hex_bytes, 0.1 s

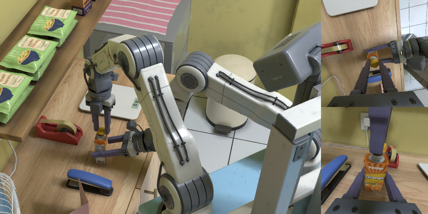R -161 1252 1216, -93 34 11, 12 0 99, 47. L -140 1160 1214, 0 100 0, 94 0 -34, 26. Camera 1302, 2 66 75, 100 -4 0

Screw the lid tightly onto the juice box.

7FD7FB8028008008007DB800800800800800800FFB
